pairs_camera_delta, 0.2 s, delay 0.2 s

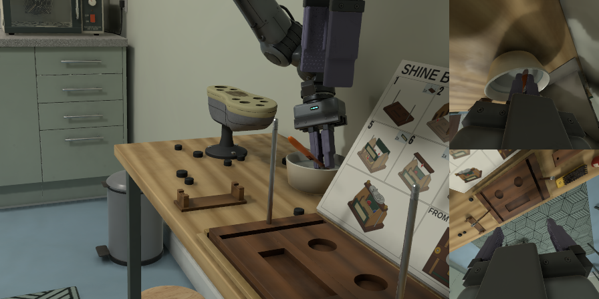R 109 -89 588, -4 96 28, 8 28 -96, 94. L 198 26 1070, 5 98 -19, 84 -15 -53, 12. Base. Camera 367, 4 -96 -28

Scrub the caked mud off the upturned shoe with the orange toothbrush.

R: position x=+0 y=+0 z=+0 | L: position x=+0 y=-23 z=-3 rotation rx=+0.2 ry=+0.2 rz=+0.2 grip=-11 | base forward=+0 left=+0 turn_left=+0.0
